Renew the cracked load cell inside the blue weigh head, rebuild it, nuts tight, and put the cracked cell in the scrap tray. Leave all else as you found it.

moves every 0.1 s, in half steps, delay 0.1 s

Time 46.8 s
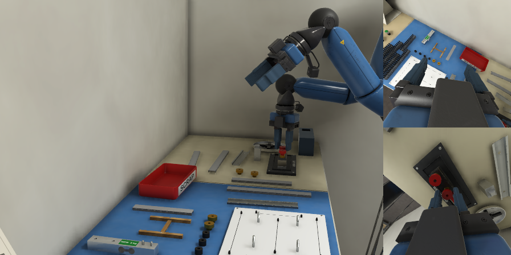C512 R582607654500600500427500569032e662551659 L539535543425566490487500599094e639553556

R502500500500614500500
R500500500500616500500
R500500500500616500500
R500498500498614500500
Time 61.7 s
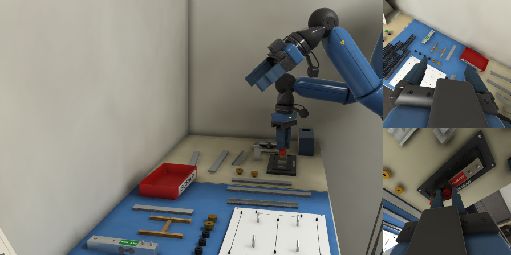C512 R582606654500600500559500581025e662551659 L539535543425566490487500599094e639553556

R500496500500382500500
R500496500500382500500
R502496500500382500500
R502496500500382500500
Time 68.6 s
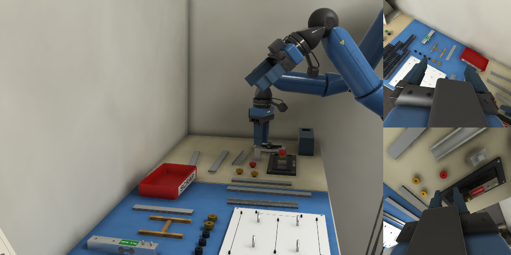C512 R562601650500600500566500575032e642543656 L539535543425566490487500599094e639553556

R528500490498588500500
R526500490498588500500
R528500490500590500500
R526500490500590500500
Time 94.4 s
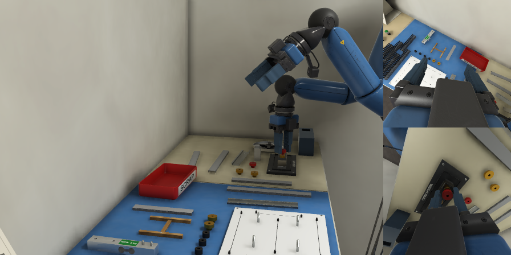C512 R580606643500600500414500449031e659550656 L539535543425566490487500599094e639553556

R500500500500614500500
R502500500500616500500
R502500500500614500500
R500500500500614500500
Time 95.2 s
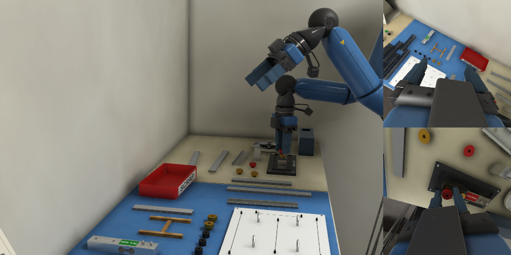C512 R580606643500600500465500594031e659550656 L539535543425566490487500599094e639553556

R500500500500616500500
R500500500500616500500
R500500500500616500500
R500500500500614500500
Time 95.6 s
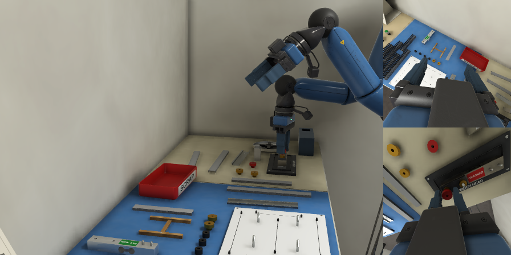C512 R580606643500600501558500581031e659550656 L539535543425566490487500599094e639553556

R500498500500614500500
R502498500500614500500
R500498500500616502500
R500500500500616502500
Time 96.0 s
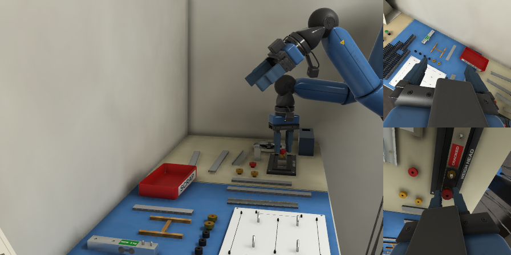C512 R580606643500600500600500508031e659550656 L539535543425566490487500599094e639553556

R500500500500614500500
R502500500500608500469
R500500500500568500500
hold
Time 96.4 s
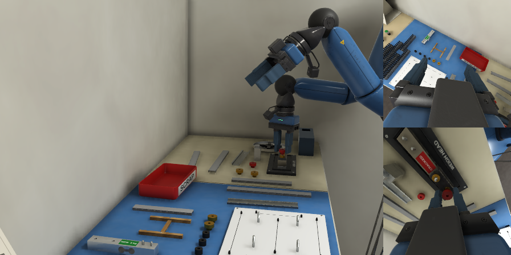C512 R580606643500600500579500438031e659550656 L539535543425566490487500599094e639553556

hold
hold
hold
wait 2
R500498500500452500500
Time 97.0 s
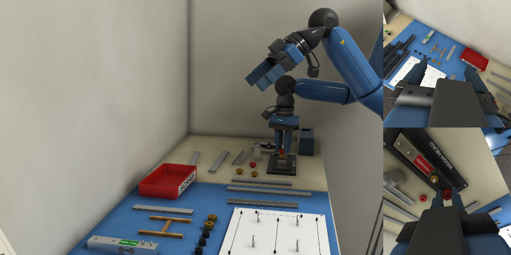C512 R580606643500600500572500431024e659550656 L539535543425566490487500599094e639553556

R500498500500402500500
R500498500500384500500
R500498500500382500500
R502498500500382500500
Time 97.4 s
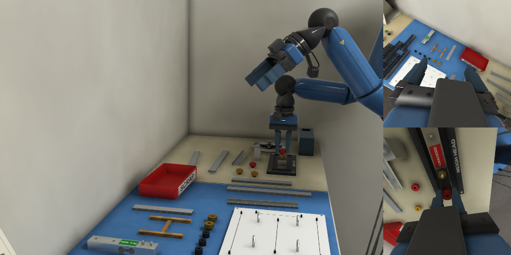C512 R580606643500600500598500482024e659550656 L539535543425566490487500599094e639553556

R502498498500382500500
R502496498500382500500
R502496498500382500500
R502496498500384500500
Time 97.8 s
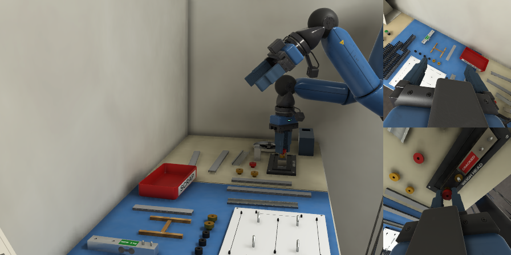C512 R580606643500600500576500565024e659550656 L538535543425566490487500599094e639553556

R502496500500382500500
R502496500500382498500
R502496500500382498500
R502496500500382500500
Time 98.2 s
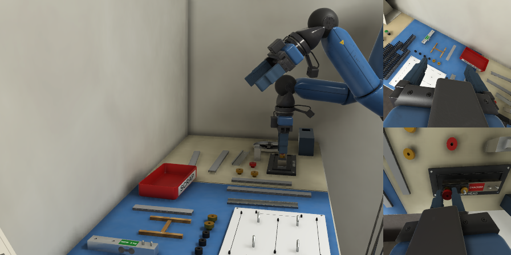C512 R580606643500600500497500600024e659550656 L539535543425566490487500599094e639553556

R502496500500382500500
R502494500500384500500
R502494500500384500500
R502494500500382498500
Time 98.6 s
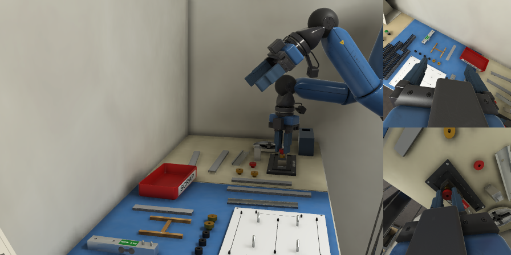C512 R580606643500600500421500561024e659550656 L538535543425566490487500599094e639553556

R502494500500382500500
R502494500500382500500
R502494500500382500500
R502498500500382500500
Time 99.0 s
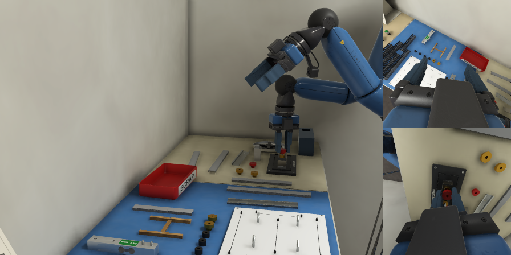C512 R580606643500600500403500476024e659550656 L539535543425566490487500599094e639553556

R502500500500384500500
R500500500500384500500
R500500500500390500500
R500498500500432500500
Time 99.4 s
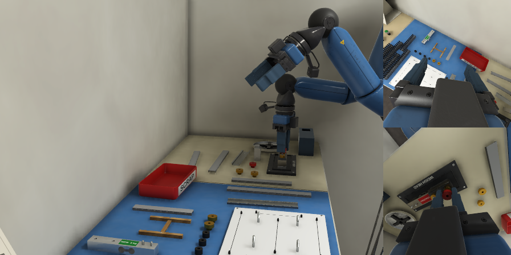C512 R580605643500600500457500410024e659550656 L539535543425566490487500599094e639553556

R502498500500476500500
hold
hold
R500480500
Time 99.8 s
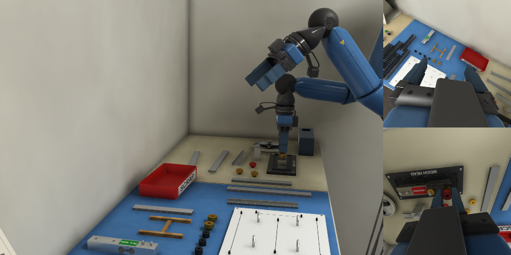C512 R580605643500600500486500401024e659550656 L539535543425566490487500599094e639553556

R500460500500502500500
R503446496500512500500
R506444489500528500500
R509462481500550500500
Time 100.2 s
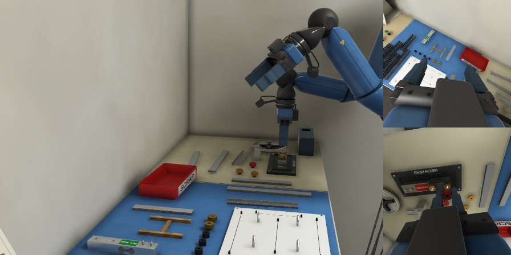C512 R580598643500600500482500402024e659550656 L539535543425566490487500599094e639553556

R512484473500568498500
R515496468500582498500
R517498466500590500500
R517500464500592500500
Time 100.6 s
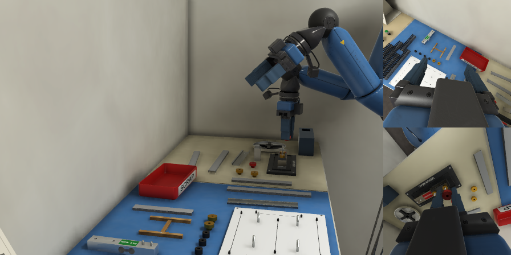C512 R583593637500600500439500421024e659550654 L539535543425566490487500599094e639553556

R517500464500592500500
R517498466500594500500
R517498466500594500500
R517500464498594500500
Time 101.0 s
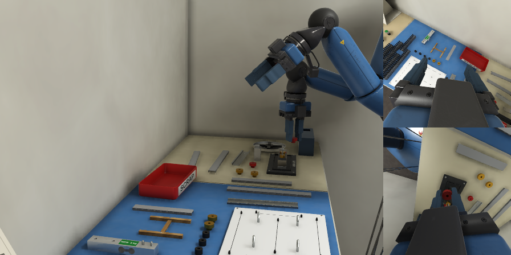C512 R587593630500600500402500480024e661550653 L539535543425566490487500599094e639553556

R517502466498594500500
R517506466500594500500
R515514466500592500500
R515534468500584500500
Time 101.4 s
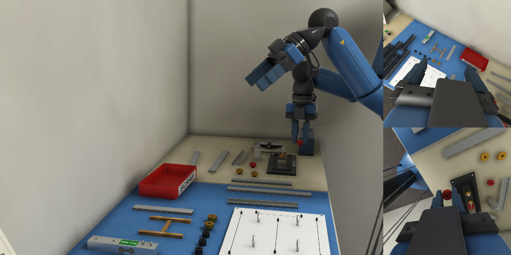C512 R590593622500600500413500549024e663550651 L539535543425566490487500599094e639553556

R514556474500572500500
R511578481498552500500
R506590489498532502500
R503576496500516502500
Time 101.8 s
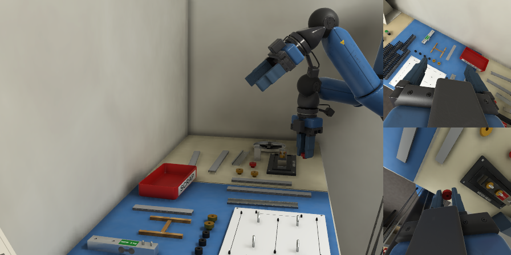C512 R593605616500600500449500586024e665551651 L539535543425566490487500599094e639553556

R500552500
R500526500
hold
hold
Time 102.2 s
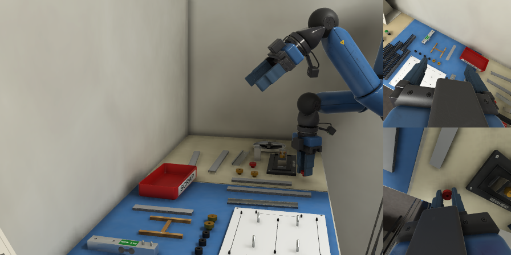C512 R593618615499600500456500590024e665551650 L539535543425566490487500599094e639553556

hold
R500500500
R500502500
R498510498
R498518498
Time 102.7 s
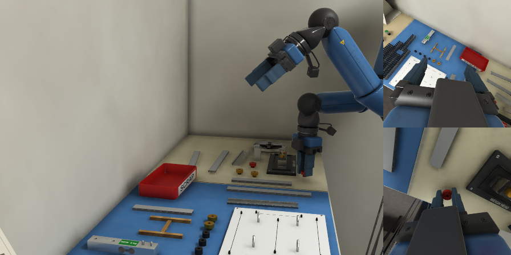C512 R593618615499600500456500590024e665551650 L539535543425566490487500599094e639553556

R500518500
R500514500
R500508500
hold
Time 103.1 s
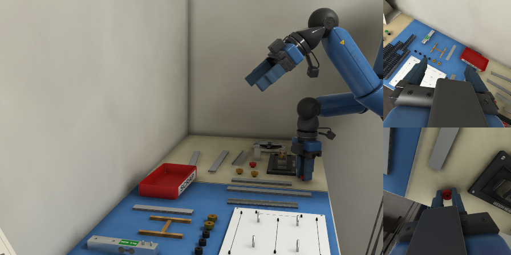C512 R593622615499600500456500590024e664551650 L539535543425566490487500599094e639553556

hold
R502502500500502500510
R502502500500502500507
hold
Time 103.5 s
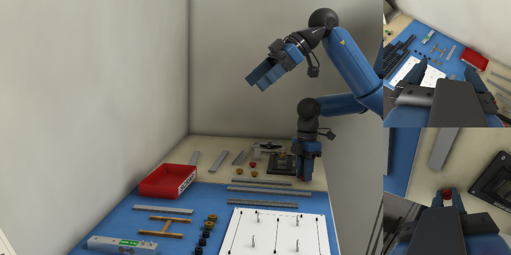C512 R593622615499600500456500590024e664551650 L539535543425566490487500599094e639553556

hold
R502486500
R500464500
R497440508500492500500
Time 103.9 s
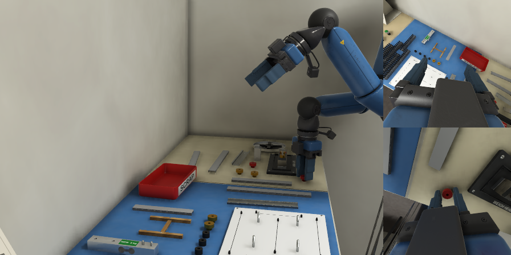C512 R593620615499600500456500590031e665551650 L539535543425566490487500599094e639553556

R491420521500480498500
R480424542500462498500
R466446566500440500500
R459470585500424500500
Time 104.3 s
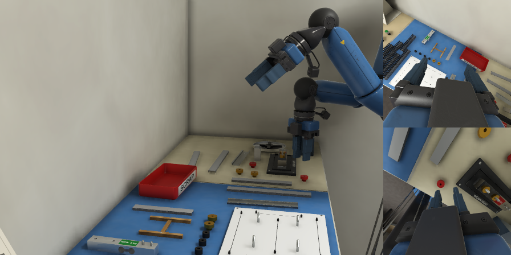C512 R590605622500600500438500578031e665551651 L539535543425566490487500599094e639553556

R457488591500416500500
R462498579502424500500
R471500560502442500500
R480498538502464500500
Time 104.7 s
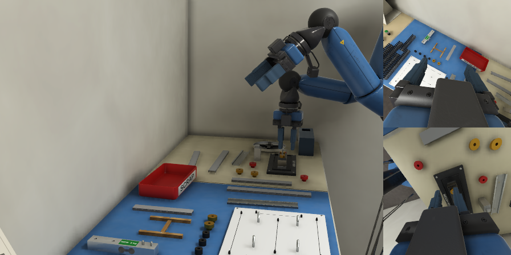C512 R582602640500600499405500532031e660550655 L539535544425566490487500599094e639553556

R492500515
R500500502
hold
R500500500500500500500
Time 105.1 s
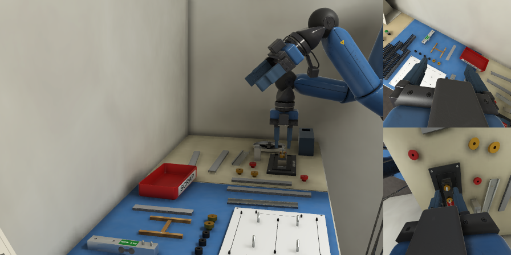C512 R580602643500600500402500522031e659549656 L539535543425566490487500599094e639553556

hold
hold
hold
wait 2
R502518500
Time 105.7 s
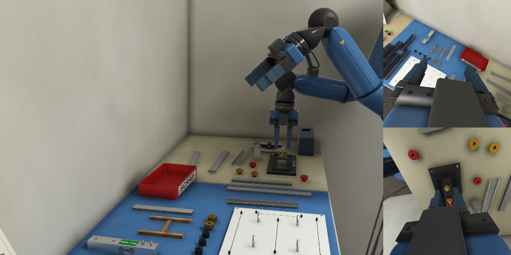C512 R580602643500600500402500522031e658549656 L539535543425566490487500599094e639553556

R502536500
R502538500
R500532500
R500518500
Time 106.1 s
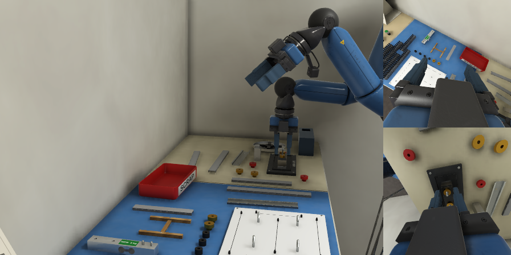C512 R580609643500600500402500522031e659550656 L539535543425566490487500599094e639553556

hold
hold
R500500500500500500469
hold
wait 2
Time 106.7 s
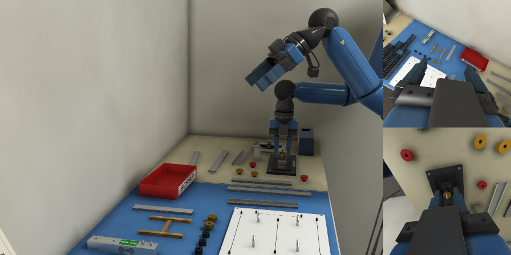C512 R580611643500600500402500522027e659550656 L539535543425566490487500599094e639553556

hold
hold
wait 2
R502482500
R502464500
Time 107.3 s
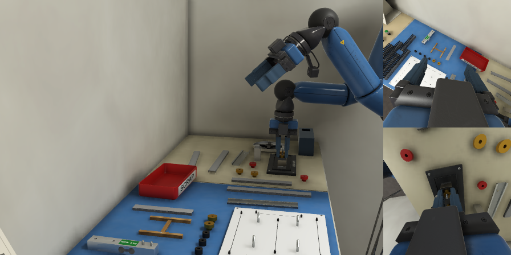C512 R580610643500600500402500522018e659550656 L539535543425566490487500599094e639553556

R500456498
R499454492
R494462475
R490474454
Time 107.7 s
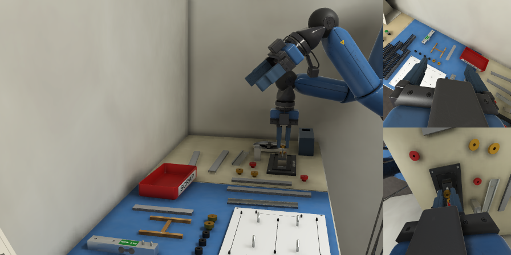C512 R580602642500600500402500522018e659549656 L539535543425566490487500599094e639553556

R485490433
R483506421
R484526429
R489548448
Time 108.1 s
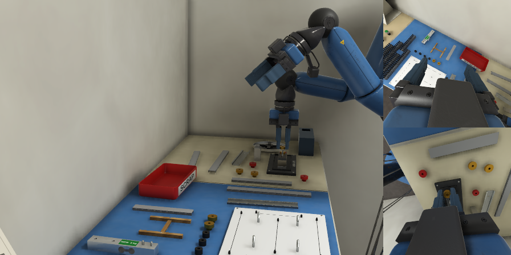C512 R576600627500600500402500522018e653547651 L539535543425566490487500599094e639553556

R494568471
R497574490
R500564498
R502546500
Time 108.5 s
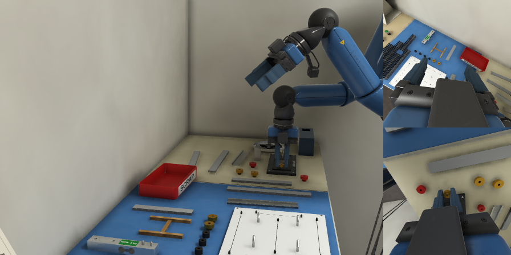C512 R575615621501600500402500522018e650546648 L539535543425566490487500599094e639553556

R502522500
R500506500
hold
hold
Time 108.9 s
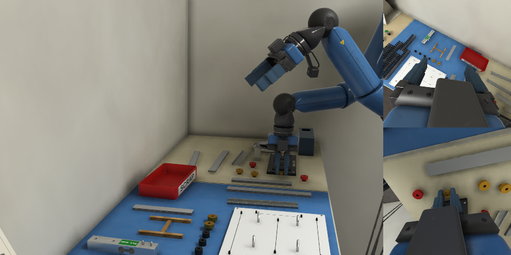C512 R575619621500600500402500522018e649545648 L539535543425566490487500599094e639553556

R500508502
R500518502
R500520502
R500514500
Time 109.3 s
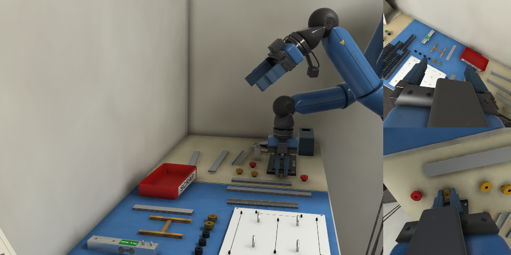C512 R575622622500600500402500522018e649545647 L539535543425566490487500599094e639553556

R500506500
R500502500
hold
hold
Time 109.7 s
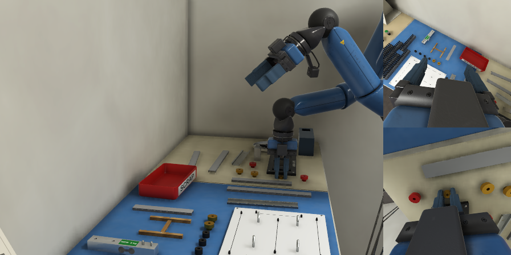C512 R575623622500600500402500522018e648545647 L539535543425566490487500599094e639553556

R500500500500500500510
R500500500500500500508
hold
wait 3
R500496500
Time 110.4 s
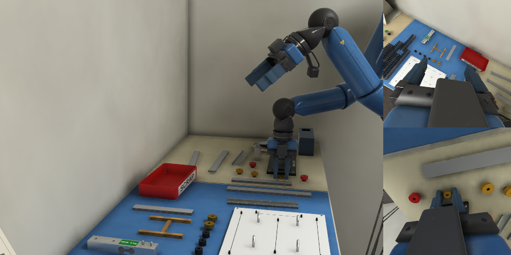C512 R575623622500600500402500522026e648545647 L539535543425566490487500599094e639553556

R502480500
R502458500
R501436504
R504422515500500500504
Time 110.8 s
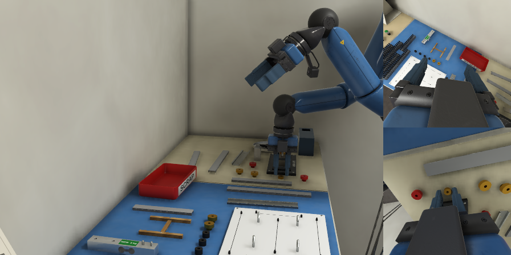C512 R575618622500600500402500522026e650546648 L539535543425566490487500599094e639553556

R509430536
R512446556
R517468577
R519486590
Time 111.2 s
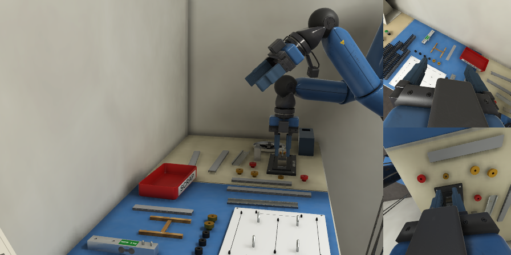C512 R577604629499600500402500522026e654548651 L539535543425566490487500599094e639553556

R519496590
R519498581
R515500565
R510502544
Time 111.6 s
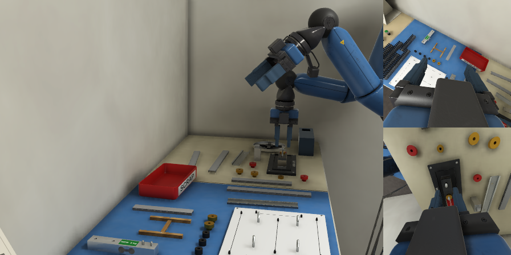C512 R581602648500600499402500522030e660550657 L539535544425566490487500599094e639553556

R505500523
hold
hold
hold
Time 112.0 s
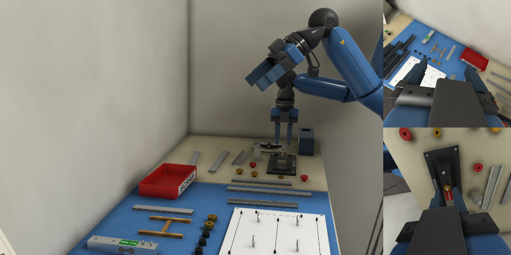C512 R582602654500600500402500522030e662551659 L539535543425566490487500599094e639553556

hold
hold
hold
R500518500
R500538500
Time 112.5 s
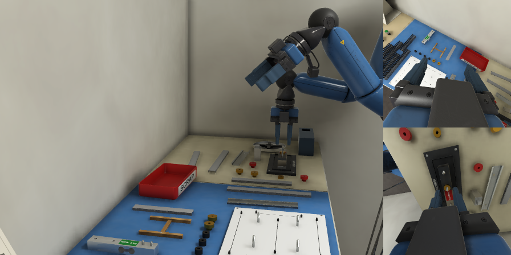C512 R582602654500600500402500522030e662551659 L539535543425566490487500599094e639553556

R500540500
R500532500
R500518500
hold
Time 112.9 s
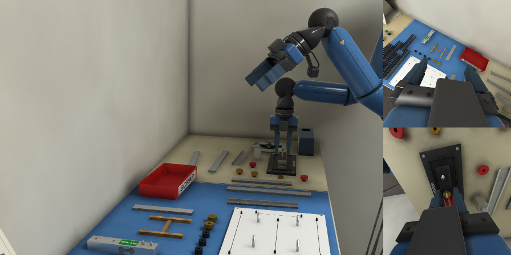C512 R582610654500600500402500522030e662551659 L539535543425566490487500599094e639553556

hold
R502498498500500500470
hold
R500500500
hold
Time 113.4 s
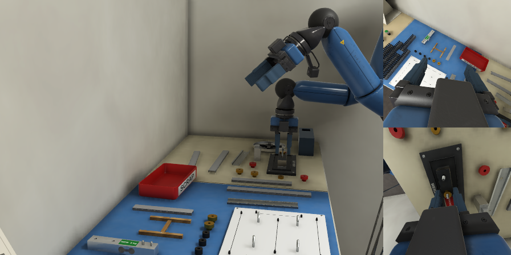C512 R582610654500600500402500522030e662551659 L539535543425566490487500599094e639553556

hold
hold
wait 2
R500482500
R500462500
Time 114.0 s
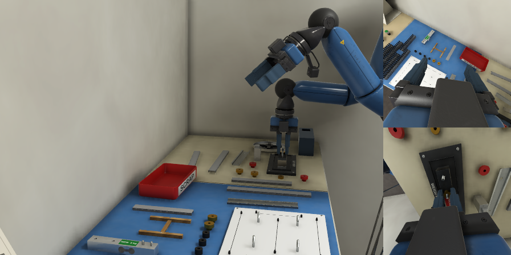C512 R582610654500600500402500522018e662551659 L539535543425566490487500599094e639553556

R504450499
R510448497
R531454492
R552466487
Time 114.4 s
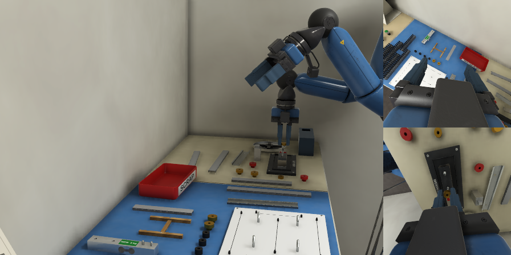C512 R583601653500600500402500522018e663551659 L539535543425566490487500599094e639553556

R577486483
R590504479
R583530482
R563552487
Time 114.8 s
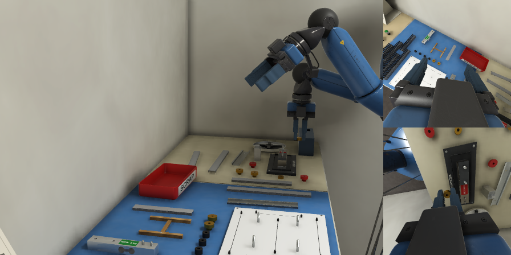C512 R596597650500600500402500522018e677553659 L539535543425566490487500599094e639553556

R536574491
R515586496
R504572499
R500550500
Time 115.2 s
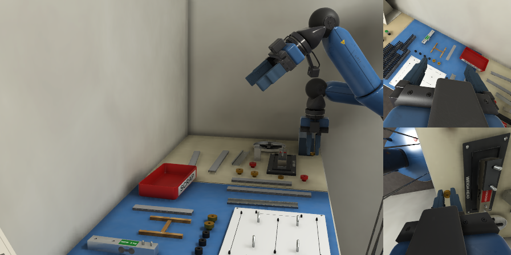C512 R608612648500600500402500522018e687553660 L539535543425566490487500599094e639553556

R500524500
hold
hold
hold
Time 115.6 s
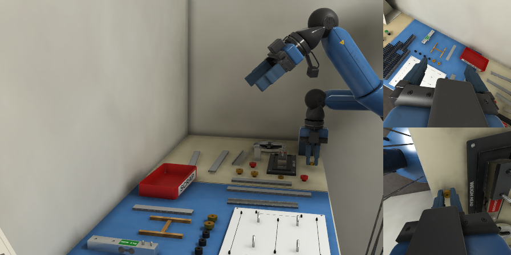C512 R608619648500600500402500522018e687553660 L539535543425566490487500599094e639553556

R500510500
R500522500
R500522500
R500514500
